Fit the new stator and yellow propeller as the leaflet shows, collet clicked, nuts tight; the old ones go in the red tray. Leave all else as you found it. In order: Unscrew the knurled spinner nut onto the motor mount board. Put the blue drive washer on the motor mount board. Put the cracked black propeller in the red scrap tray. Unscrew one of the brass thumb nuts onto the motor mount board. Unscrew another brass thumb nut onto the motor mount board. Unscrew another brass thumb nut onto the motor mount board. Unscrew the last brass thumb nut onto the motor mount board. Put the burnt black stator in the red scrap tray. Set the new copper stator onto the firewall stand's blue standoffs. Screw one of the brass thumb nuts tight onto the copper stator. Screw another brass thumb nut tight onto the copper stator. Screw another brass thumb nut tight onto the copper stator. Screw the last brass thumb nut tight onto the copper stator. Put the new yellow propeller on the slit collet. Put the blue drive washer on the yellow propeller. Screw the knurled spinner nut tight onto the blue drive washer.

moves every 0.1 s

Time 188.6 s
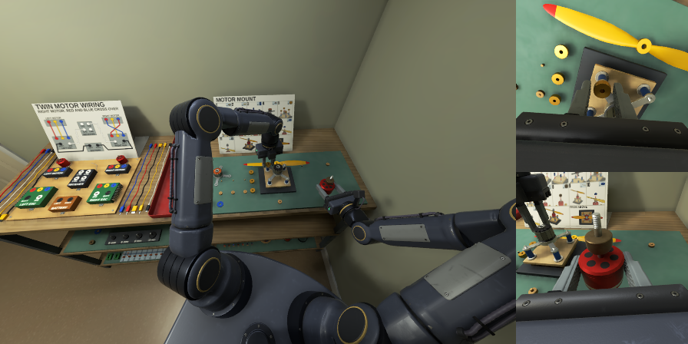C551 R568649354474526593596500527057e609564275 L512659388500600500598500518032e463563339 E520552

L499500499500559500500
L500499499500559500500
L500499499500558500500
L500499499500558500500
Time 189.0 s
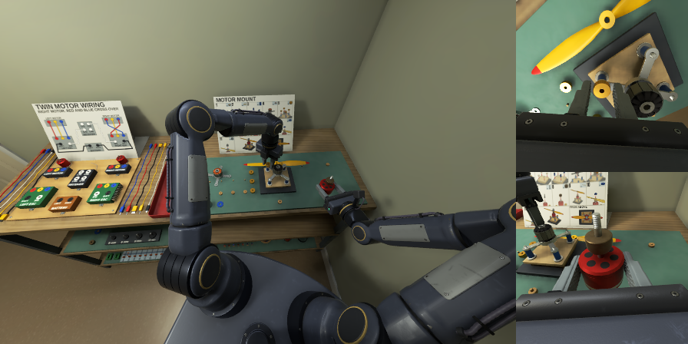C551 R568649354474526593596500527057e609564275 L512659388500600500574500433032e458566341 E520552

L499499499500558500500e489512507
L499499499500558500500
L499500499500559500500
L500499499500559500500
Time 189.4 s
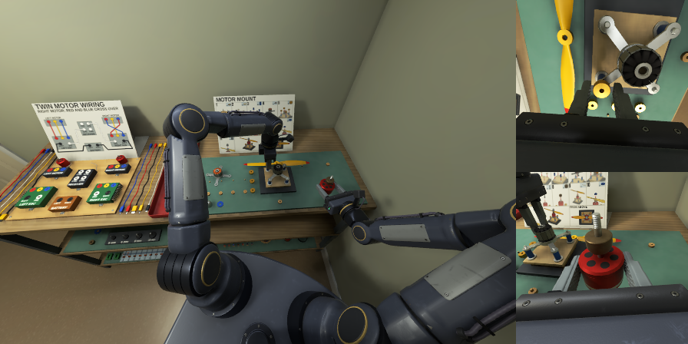C551 R568648354474526593596500527057e609563275 L512659388500600500506500400032e453570344 E520552

L500499499500559500500e491513507
L500500499500559500500
L499500499500557500500
L500499499500559500500
